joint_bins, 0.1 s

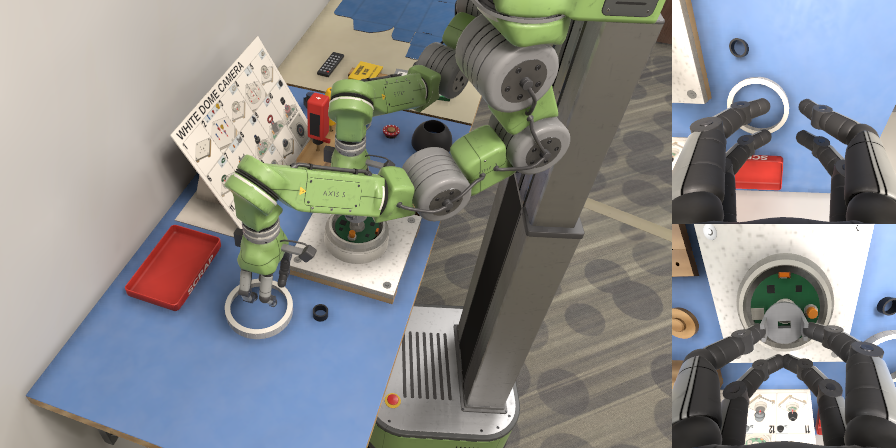R joints -50 -33 73 69 124 142 101, 299 69 141, -1 -1 -100, 28 96 -1, 36, tips 18 -25 146, 18 27 146, -18 3 146, -18 -6 146. L joints 20 -27 80 58 57 -143 -69, 435 326 169, 0 0 -100, 26 97 0, 27, tips 19 22 147, 18 -22 146, -18 -21 146, -18 22 147. Torso joints 834. Base. Camera 292 990 1042, 2 -69 -72, -100 -5 2

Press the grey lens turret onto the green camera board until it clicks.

127 129 126 128 129 127 130 43 128 123 131 128 134 133 128 133 133 128 123 133 128 128 128 128 128 128 128 56 128 128 128 128 128 128 128 128 128 128 128 128 128 128 128 128
